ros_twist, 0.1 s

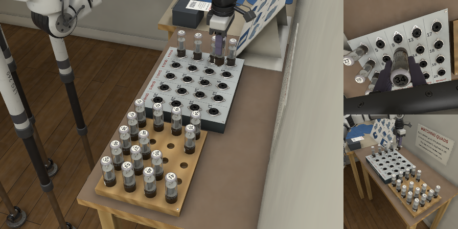R 736 105 198, 1 1 -100, -9 -100 -1, 29. Base. Camera 879 -885 861, -21 69 -69, 96 28 -1

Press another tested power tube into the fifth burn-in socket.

twist: {linear: {x: 0.056, y: 0.189, z: -0.077}, angular: {x: 0.00, y: 0.02, z: 0.20}}
gripper: {position: 0.021}
cmd_vel: {linear: {x: 0.000, y: 0.000}, angular: {z: 0.00}}
